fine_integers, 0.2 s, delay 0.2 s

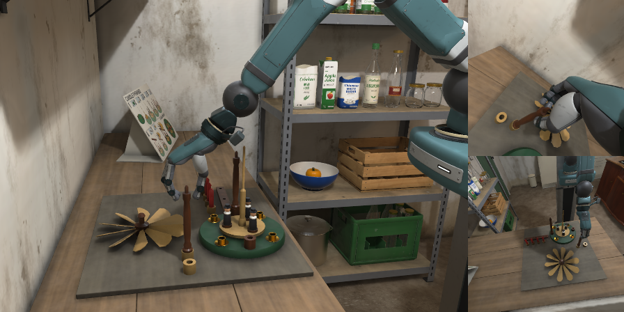R 660 -5 176, 0 0 -100, 100 -3 0, 27, tips 15 27 124, 24 69 125, 6 68 125. Camera 608 848 521, -6 -96 -29, -100 5 2
65961,-466,17583,22535,21839,25,2693,1509,2655,12440,2355,6898,12518,646,6797,12499

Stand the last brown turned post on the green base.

65915,-440,17590,22529,21861,47,1727,1509,3155,12440,2360,6364,12520,646,6396,12499
